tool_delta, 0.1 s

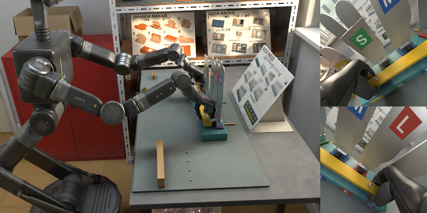R 174 729 1209, 4 100 1, 100 -4 3, 18, tips 15 24 124, 16 69 126, 6 45 62, -10 43 56, -22 42 51. L 164 729 1512, 3 100 0, -100 3 -3, 18, tips 15 -25 124, 16 -69 126, 7 -45 63, -11 -43 56, -22 -42 51. Base. Camera 807, -2 48 87, 100 4 0

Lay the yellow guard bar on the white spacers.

R500500501500500500502t500499500i500501500m500500500r500500500l500500500 L500500501500500500502t501501500i501499500m500500500r500500500l501501500 B500500500
